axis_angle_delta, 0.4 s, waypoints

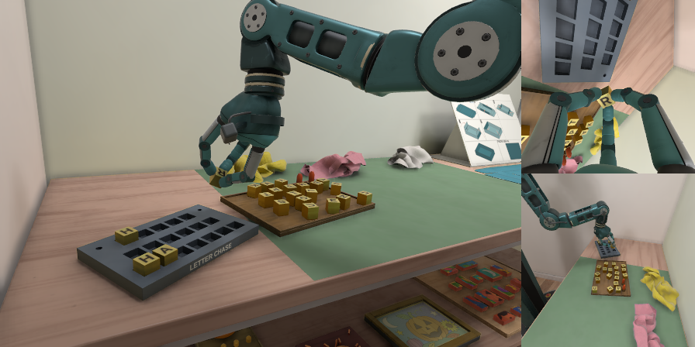R 523 60 101, 55 7 -83, 83 -11 55, 19, tips 0 -20 152, 12 7 151, -17 10 152. Camera 109 419 248, 64 -72 -26, -73 -68 6

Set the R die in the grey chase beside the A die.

position: -0.9 1.6 0.1; rotation: 0.55 0.28 -0.79 18.2; gripper: 0.4; thumb: 0.0 0.9 -0.4; index: -0.7 -0.4 -0.4; middle: 1.2 -0.5 -0.5
